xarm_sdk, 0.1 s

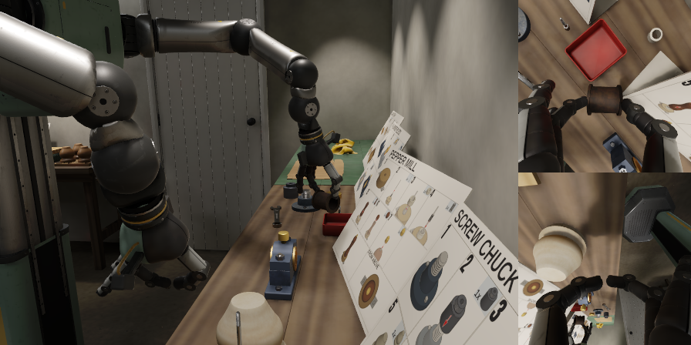R 424 -324 141, -1 43 -90, -100 0 1, 4, tips 0 -12 129, 23 102 129, 0 10 131, -23 102 130. L 625 227 147, 20 23 -95, 73 -69 -1, 47, tips 0 33 145, 23 -78 145, 0 -31 146, -23 -78 145. Base. Camera 676 -868 435, -20 96 -21, 98 19 -4
right.set_servo_cartesian([424.1, -323.8, 140.9, 179.5, 25.3, -90.3])
right.set_gripper_position(27)
right.move_thumb(0.0, -11.9, 128.7)
right.move_index(23.0, 102.4, 129.5)
right.move_middle(0.0, 9.9, 130.7)
right.move_ring(-23.0, 101.9, 129.9)
left.set_servo_cartesian([624.9, 226.7, 147.0, -179.4, -17.6, 46.5])
left.set_gripper_position(315)
left.move_thumb(0.0, 33.2, 144.7)
left.move_index(23.0, -78.5, 145.0)
left.move_middle(0.0, -31.1, 146.3)
left.move_ring(-23.0, -78.4, 145.0)
base.move(0.0, 0.0, 0.0)

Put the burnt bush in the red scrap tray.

right.set_servo_cartesian([424.2, -323.8, 140.9, 179.5, 25.3, -90.3])
right.set_gripper_position(28)
right.move_thumb(0.0, -12.1, 129.2)
right.move_index(23.0, 102.6, 129.3)
right.move_middle(0.0, 10.3, 130.5)
right.move_ring(-23.0, 103.6, 128.0)
left.set_servo_cartesian([642.1, 272.4, 134.2, -179.4, -17.6, 49.4])
left.set_gripper_position(216)
left.move_thumb(0.0, 9.5, 137.8)
left.move_index(23.0, -78.4, 145.1)
left.move_middle(0.0, 4.8, 132.8)
left.move_ring(-23.0, -78.1, 145.1)
base.move(0.1, 0.1, 0.0)
